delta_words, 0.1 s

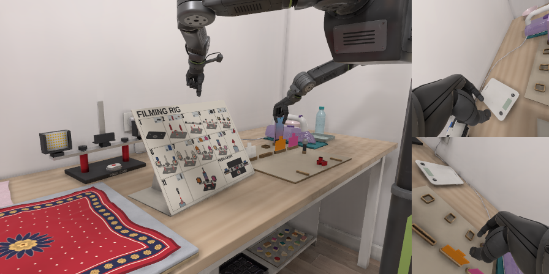R 339 201 1233, 0 100 0, -65 0 76, 14, tips 13 21 104, 12 58 106, 5 37 63, -8 33 56, -18 33 50. L -29 69 1095, 1 100 -1, 18 -1 -98, 11, tips 13 -22 104, 13 -54 105, 5 -36 61, -8 -34 55, -18 -33 49. Base. Camera 356, 0 22 98, 100 -1 0

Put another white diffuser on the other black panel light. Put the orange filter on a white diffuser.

R right 6 down 15 near 2 tipaway 0 open 1t500500500i500500500m500500500r500500499l500500499 L right 59 down 10 away 22 ccw 11 open 3t500501501i500497501m500500502r499500501l500500501 B500500500
